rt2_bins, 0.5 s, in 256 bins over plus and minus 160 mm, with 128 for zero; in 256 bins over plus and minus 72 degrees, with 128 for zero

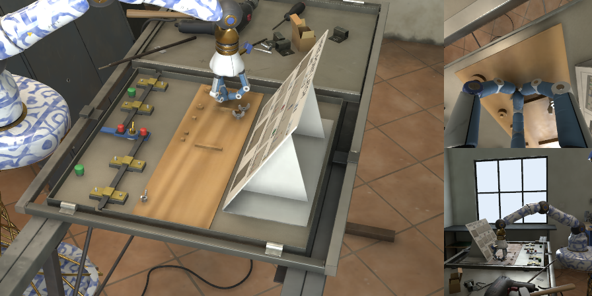R 606 258 920, 0 1 -100, 59 -80 0, 8, tips 0 -14 133, 10 7 132, -9 6 131. Base. Camera 1014 -1362 2024, -20 77 -61, 97 26 1

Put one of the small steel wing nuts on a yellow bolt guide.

0 78 102 150 128 128 195 255 128 131 126 127 126 127 130 125 126 128 128 128
